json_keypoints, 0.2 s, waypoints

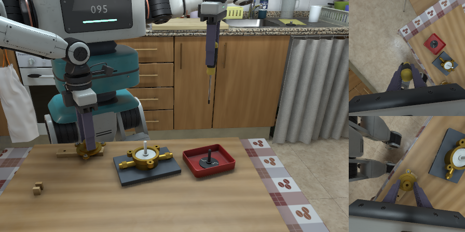R 279 -110 52, 0 0 -100, 100 3 0, 46. L 325 278 251, 0 0 -100, 64 -77 0, 28. Base. Camera 1007 -244 484, -77 45 -45, 50 87 0
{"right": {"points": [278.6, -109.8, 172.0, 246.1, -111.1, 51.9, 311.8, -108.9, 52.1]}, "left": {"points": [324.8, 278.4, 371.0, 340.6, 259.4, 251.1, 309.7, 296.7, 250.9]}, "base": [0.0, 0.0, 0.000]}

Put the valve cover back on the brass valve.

{"right": {"points": [278.6, -109.8, 171.9, 258.1, -110.7, 51.9, 299.9, -109.3, 52.0]}, "left": {"points": [324.7, 278.3, 371.5, 331.4, 270.3, 251.6, 318.7, 285.7, 251.5]}, "base": [-0.2, 0.0, 0.000]}
